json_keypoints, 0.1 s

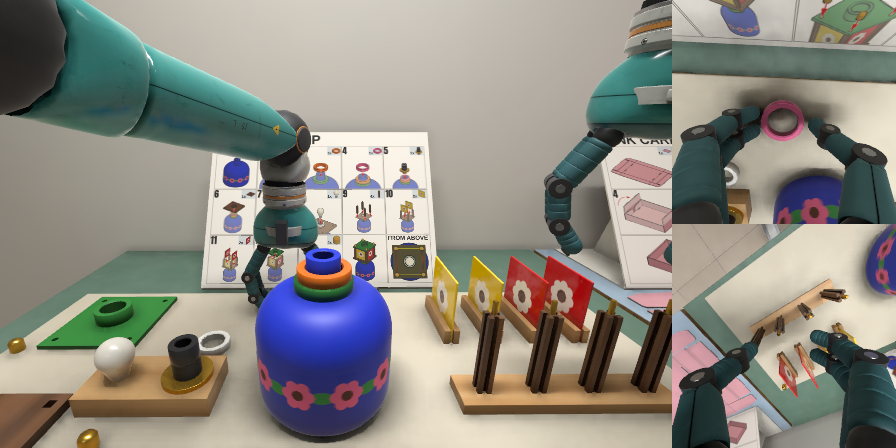R 463 -249 184, 0 0 -100, 46 89 1, 58, tips 0 -38 146, 12 36 147, -12 37 146. L 633 72 28, 0 1 -100, 0 -100 -1, 53, tips 0 36 145, 12 -35 146, -12 -35 146. Base. Head 0 17. Camera 199 0 281, 96 0 -30, 0 -100 0
{"right": {"points": [462.4, -249.4, 304.0, 444.9, -283.3, 183.8, 480.4, -214.3, 184.2], "thumb": [0.0, -38.0, 145.5], "index": [11.5, 36.5, 146.5], "middle": [-11.5, 36.9, 146.4]}, "left": {"points": [634.0, 70.6, 148.0, 633.5, 35.2, 27.6, 633.4, 108.5, 28.4], "thumb": [0.0, 35.9, 145.4], "index": [11.5, -34.5, 146.5], "middle": [-11.5, -34.5, 146.5]}, "base": [0.0, 0.0, 0.000], "head": [0.000, 0.300]}

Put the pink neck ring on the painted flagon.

{"right": {"points": [462.7, -249.2, 304.7, 445.2, -283.3, 184.4, 481.0, -213.9, 184.9], "thumb": [0.0, -37.6, 145.6], "index": [11.5, 36.2, 146.6], "middle": [-11.5, 37.3, 146.5]}, "left": {"points": [634.3, 71.6, 146.9, 633.9, 36.4, 26.4, 633.8, 110.0, 27.4], "thumb": [0.0, 35.8, 145.6], "index": [11.5, -34.9, 146.5], "middle": [-11.5, -34.9, 146.5]}, "base": [-0.1, 0.3, 0.000]}
